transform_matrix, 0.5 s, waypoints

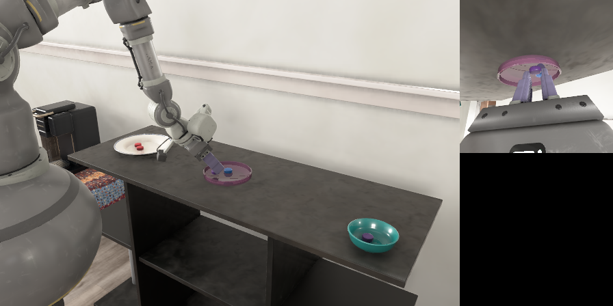R 540 -216 671, 39 -47 -79, 78 63 0, 22. Camera -436 -524 1137, 89 24 -38, 26 -97 -1
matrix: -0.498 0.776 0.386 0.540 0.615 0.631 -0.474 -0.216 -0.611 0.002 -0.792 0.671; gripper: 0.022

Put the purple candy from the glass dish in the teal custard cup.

matrix: -0.354 0.896 0.269 0.493 0.704 0.444 -0.554 -0.298 -0.616 -0.006 -0.788 0.728; gripper: 0.012
